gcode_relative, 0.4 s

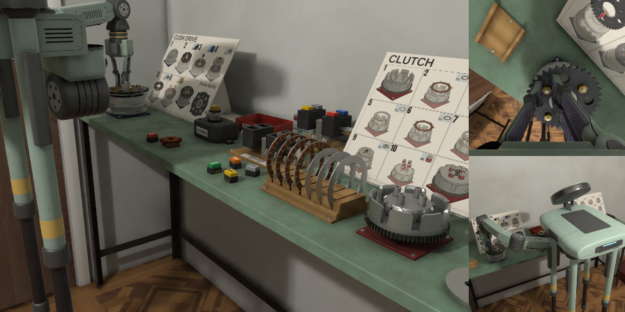R 535 491 107, 0 0 -100, 66 -75 0, 15. Base. Camera -90 -1032 356, 57 76 -31, 81 -59 1

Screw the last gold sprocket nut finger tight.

G91 G1 X1.1 Y-2.0 Z0.0 A0.1 B0.0 C-21.6 S0.0
